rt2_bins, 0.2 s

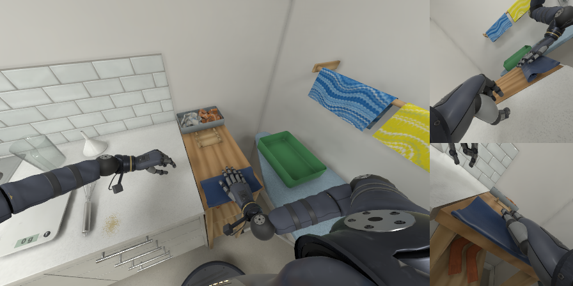R 389 -201 884, 47 -2 -88, 88 -2 47, 29, tips 55 104 74, 26 143 97, 4 153 102, -17 145 97, -39 122 87. L 538 28 975, 4 -50 -87, -7 86 -50, 17, tips 15 -25 124, 15 -69 125, 6 -44 74, -10 -40 66, -22 -39 60. Base. Head -20 46. Camera 126 -28 1511, 66 -24 -72, -34 -94 0

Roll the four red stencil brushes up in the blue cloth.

0 128 128 127 128 128 128 178 128 128 128 128 128 128 128 128 128 128 128 128 127 129 128 128 128 128 128 128 128 211 128 128 128 128 128 128 128 128 128 128 128 128 128 128 128 128 128 128 128 128
